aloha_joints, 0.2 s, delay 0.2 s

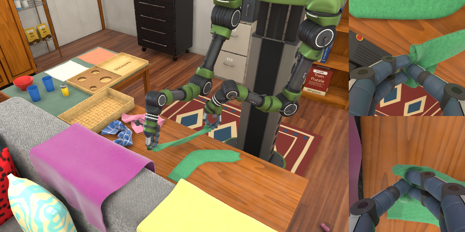R joints 6 27 83 13 -71 161, 688 -259 121, 1 0 -100, -97 -23 -1, 0, tips 0 -5 147, 12 8 147, -12 8 147. L joints -42 3 116 12 -81 163, 394 -97 122, 0 0 -100, 48 -88 0, 0, tips 0 8 145, 12 -4 147, -12 -4 146. Torso joints 539. Base. Camera 1435 430 1065, -64 -47 -61, -58 81 -2
[-0.741, 0.060, 2.028, 0.215, -1.419, 2.849, 0.00, 0.000, 0.008, 0.145, 0.012, -0.004, 0.147, -0.012, -0.004, 0.146, 0.100, 0.466, 1.457, 0.224, -1.248, 2.811, 0.00, 0.000, -0.005, 0.147, 0.012, 0.008, 0.147, -0.012, 0.008, 0.147, 0.539, 0.000, 0.000, 0.000]

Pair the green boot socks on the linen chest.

[-0.536, -0.107, 2.129, 0.349, -1.419, 2.641, 0.00, 0.000, -0.003, 0.140, 0.012, 0.003, 0.143, -0.012, 0.004, 0.143, -0.058, 0.311, 1.571, 0.172, -1.045, 2.890, 0.00, 0.000, 0.010, 0.139, 0.012, -0.003, 0.143, -0.012, -0.003, 0.143, 0.539, 0.000, 0.000, 0.000]
